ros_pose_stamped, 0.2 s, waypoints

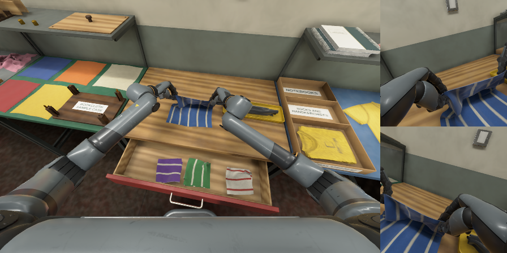R 645 -112 879, 31 36 -88, 95 -16 27, 0, tips 15 40 124, 24 53 126, 6 51 125, -14 43 56. L 680 81 879, 16 -47 -87, -95 17 -27, 0, tips 16 -42 123, 24 -55 124, 6 -52 124, -14 -42 56. Base. Head 0 55. Camera 122 0 1405, 57 0 -82, 0 -100 0
right_pose: {position: {x: 0.6446, y: -0.1122, z: 0.8791}, orientation: {x: -0.720, y: -0.648, z: -0.245, w: 0.032}}
right_gripper: {position: 0.0000}
right_thumb: {thumb_x: 0.0153, thumb_y: 0.0397, thumb_z: 0.1243}
right_index: {index_x: 0.0240, index_y: 0.0532, index_z: 0.1257}
right_middle: {middle_x: 0.0056, middle_y: 0.0507, middle_z: 0.1246}
right_ring: {ring_x: -0.0136, ring_y: 0.0428, ring_z: 0.0561}
left_pose: {position: {x: 0.6800, y: 0.0807, z: 0.8790}, orientation: {x: 0.597, y: -0.760, z: 0.243, w: 0.083}}
left_gripper: {position: 0.0000}
left_thumb: {thumb_x: 0.0162, thumb_y: -0.0423, thumb_z: 0.1226}
left_index: {index_x: 0.0242, index_y: -0.0549, index_z: 0.1243}
left_middle: {middle_x: 0.0056, middle_y: -0.0516, middle_z: 0.1239}
left_ring: {ring_x: -0.0135, ring_y: -0.0425, ring_z: 0.0563}
base: {forward: 0.0000, left: 0.0000, turn_left: 0.000}
head: {pan: -0.001, tilt: 0.959}

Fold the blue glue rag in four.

right_pose: {position: {x: 0.6330, y: -0.1097, z: 0.8697}, orientation: {x: -0.714, y: -0.650, z: -0.261, w: 0.012}}
right_gripper: {position: 0.0003}
right_thumb: {thumb_x: 0.0193, thumb_y: 0.0633, thumb_z: 0.1148}
right_index: {index_x: 0.0231, index_y: 0.0397, index_z: 0.1207}
right_middle: {middle_x: 0.0056, middle_y: 0.0403, middle_z: 0.1189}
right_ring: {ring_x: -0.0135, ring_y: 0.0428, ring_z: 0.0561}
left_pose: {position: {x: 0.6685, y: 0.0829, z: 0.8701}, orientation: {x: 0.590, y: -0.760, z: 0.264, w: 0.064}}
left_thumb: {thumb_x: 0.0187, thumb_y: -0.0587, thumb_z: 0.1160}
left_index: {index_x: 0.0233, index_y: -0.0455, index_z: 0.1204}
left_middle: {middle_x: 0.0056, middle_y: -0.0439, middle_z: 0.1199}
left_ring: {ring_x: -0.0134, ring_y: -0.0425, ring_z: 0.0562}
